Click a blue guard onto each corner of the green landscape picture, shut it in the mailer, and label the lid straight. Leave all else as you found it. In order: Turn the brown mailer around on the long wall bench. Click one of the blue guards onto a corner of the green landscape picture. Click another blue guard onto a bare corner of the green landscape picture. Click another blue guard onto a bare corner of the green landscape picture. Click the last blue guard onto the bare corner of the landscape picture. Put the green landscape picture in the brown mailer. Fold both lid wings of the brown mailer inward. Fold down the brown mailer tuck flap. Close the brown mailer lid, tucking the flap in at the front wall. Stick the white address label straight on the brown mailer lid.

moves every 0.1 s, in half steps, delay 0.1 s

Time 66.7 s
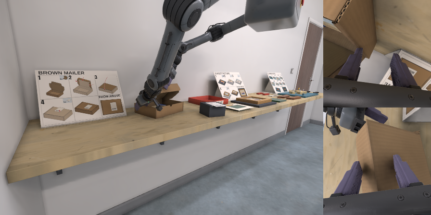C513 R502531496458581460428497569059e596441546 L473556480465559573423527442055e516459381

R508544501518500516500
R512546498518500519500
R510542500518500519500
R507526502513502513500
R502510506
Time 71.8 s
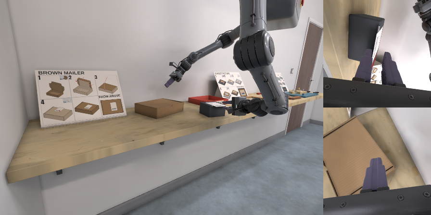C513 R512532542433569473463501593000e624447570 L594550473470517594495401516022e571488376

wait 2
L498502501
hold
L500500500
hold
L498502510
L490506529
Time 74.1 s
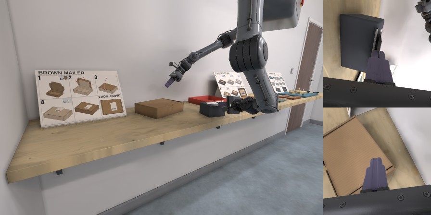C513 R512532542433569473463500593000e624447570 L591550482470517594495402517000e569490381

L506442479
L489444493502498499500
L461448509502492499500
L432454522501488502500e464490501
L414466531501484502500e464494509
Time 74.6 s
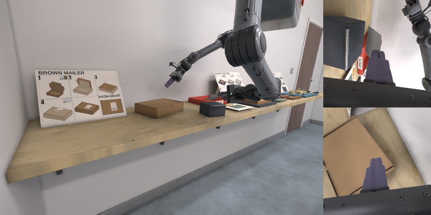C513 R512532542433569473463501593000e624447570 L586535480466518592494402517000e562485374

L404478537500482500500e470498514
L402488539500482500500e473500517
L400496538500482500500e475502523
L400504538500482500500
L401510540500482500500
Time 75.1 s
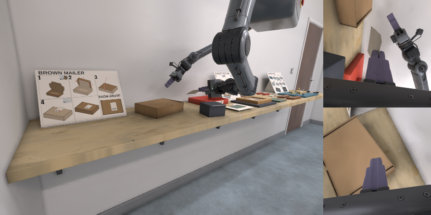C513 R512532542433569473463501593000e624447570 L559531490451518586491402515000e554485378

L402516539500484500500
L402520539500484500500
L401520537500482500500
L405522536500482500500e488510546
L409522534500482500500
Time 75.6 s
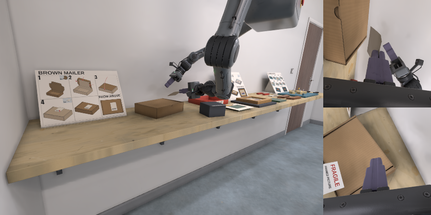C513 R512532542433569473463501593000e624447570 L531536501438517577489401513000e550487388

L413520533499484498500
L420518529499486498500
L442512521500490500500
L475506510
hold
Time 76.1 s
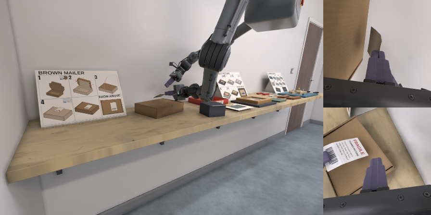C513 R512532542433569473463500593000e624447570 L511540509429517568488401511000e549490399

hold
hold
hold
hold
hold
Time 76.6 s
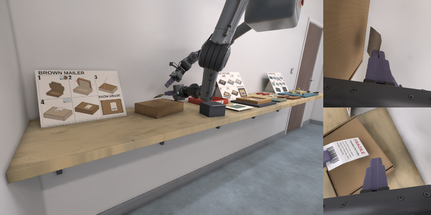C513 R512532542433569473463501593000e624447570 L511540509429517568487401512000e549490400

hold
R475522466 L502514499500498500500
R451542434 L503528497
R442550416 L502534496498498501500
R444552425501498502500 L500534497498498501500
R454560437 L503532500
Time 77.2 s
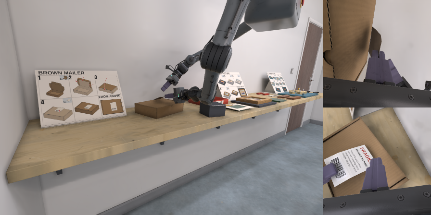C513 R504540531433569473463501593000e614452560 L511545508428517567488401512000e552491402

R467562450 L503530497499498498500
R482546471 L503518497
R494526492
R500518503 L500500503
R501518502 L498500501500500500513
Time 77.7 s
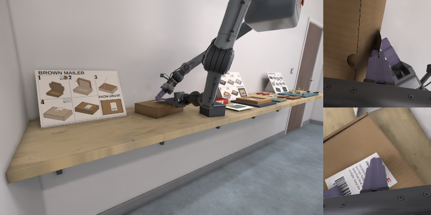C513 R496552520433569472462500592000e604460540 L512551508427518566487402512000e555492405

R502514499 L500500500
hold
hold
hold
hold
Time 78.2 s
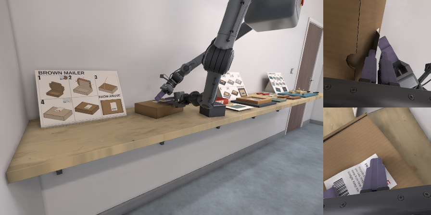C513 R495553520432568472462500592000e604461539 L512551508427518566487402512013e555492405

L503500497
L512498490
L523496478
L534494469e502498477
L542492463e504498471
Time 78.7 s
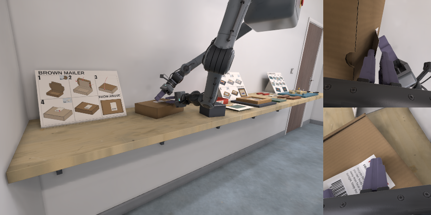C513 R495553520432568472462500592000e604461539 L513550507427517566487402512013e555492404

R509514498 L545490458e511498466
R508512501 L551484455502500499540e512498461
R510498497 L544472462500500500540e505494462
R515486493 L531460472501500502540e496492467
R527484476 L523456478501500502540e496490470
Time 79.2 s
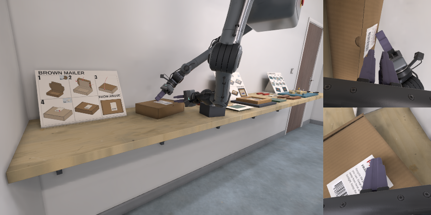C513 R496553520433569472462500592000e604461540 L526546496427518566487402512013e557491393

R542494460 L522456479500500500540e505492465
R534508469 L526456478500500500540e517492460
R512516490 L525454477e522492461
R499516498 L521454478e525492461
R499512498 L520458481e525492464
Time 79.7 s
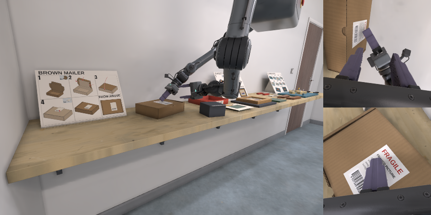C513 R503553514433569473462500593000e610461547 L533533489427518566487402512053e559488383

R504496499 L514476489e516494479
R512484495 L505492496
R527482476
R542494460
R534510469 L502502499
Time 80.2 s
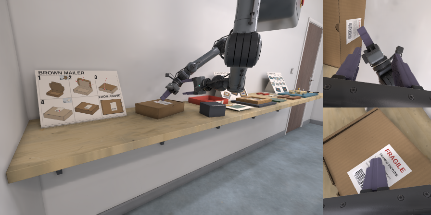C513 R505551511433569473462500593000e612461550 L535527487427518566487402512060e562487378

R512516490
R497516500
R499516498
R502510499
hold
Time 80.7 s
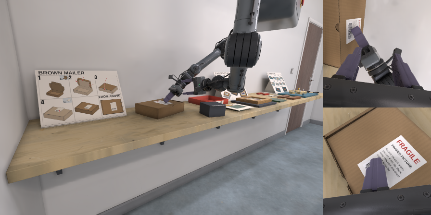C513 R509554507433569472462500592000e614463549 L535528487427517566487402512060e562487378

hold
hold
R505484503500500497540
R509456511500500497540
R512434534500500500540
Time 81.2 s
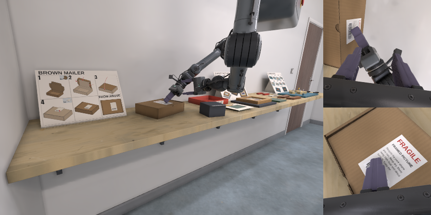C513 R510553507433569472462500592000e615463551 L535528486427518566487402512060e562487378

R526432557500500500540
R533436566500500500540
R533436566500500500540
R533434566499500498540
R532434567499500498532
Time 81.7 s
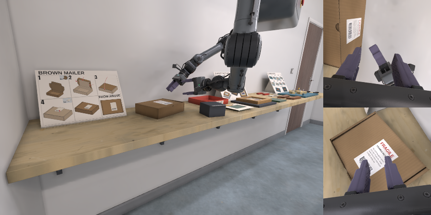C513 R517534521433569473462500593038e625451568 L535528487427518566487402512060e562487378

R532434567
R531438563
R519464539
R506490511
hold
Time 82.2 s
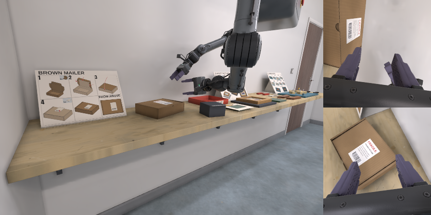C513 R525518538433569473463500593070e637440579 L536528487427517566487402512060e562487378

R499500498
hold
hold
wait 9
R498498501
hold
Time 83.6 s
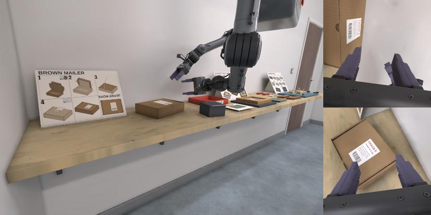C513 R525518537433569473462501593070e637440579 L535528487427518566487402512060e562487378

R500500500
hold
hold
hold
hold
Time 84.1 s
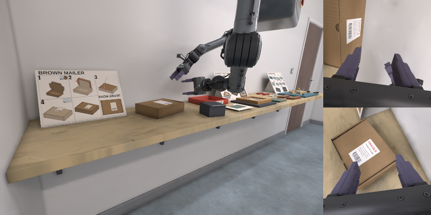C513 R525518537433569473462501593070e637440579 L535528487427518566487402512060e562487378

done
